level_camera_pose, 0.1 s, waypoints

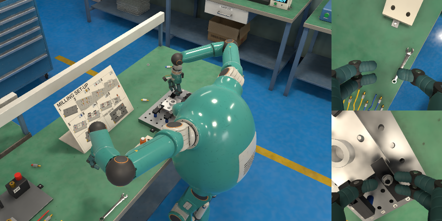R 69 1235 1567, -3 100 0, -41 -1 91, 25, tips 0 -22 130, 12 19 131, -12 20 131. L -257 1147 918, -1 100 0, 95 1 -30, 30, tips 0 24 130, 12 -23 131, -12 -23 131. Base. Camera 1311, 1 66 75, 100 -1 0
R517809642497600500459499591025t500500500i500500500m500500500 L436787479499600500595501470030t500500500i500500500m500500500 B500500500

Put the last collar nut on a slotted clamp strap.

R517809642497600500459499591030t500499500i500504500m500503500 L436787479500600500595500470030i500499500m500500501
